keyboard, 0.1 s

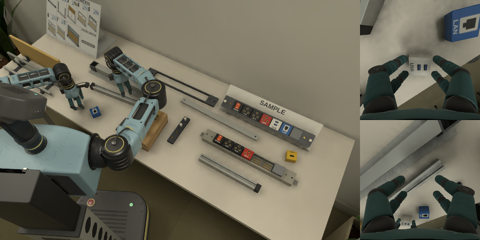R -314 1091 900, 0 100 0, 43 0 -90, 57, tips 18 -37 131, 19 37 131, -19 36 131, -19 -37 131. L -558 1148 860, 0 100 -1, 23 -1 -97, 49, tips 19 32 131, 19 -33 131, -19 -33 131, -19 33 131. Base. Camera 1902, -3 84 54, 100 3 0

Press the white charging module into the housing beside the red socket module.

L> x9 thumb 0 -1 0 index 0 1 0 middle 0 1 0 ring 0 -1 0
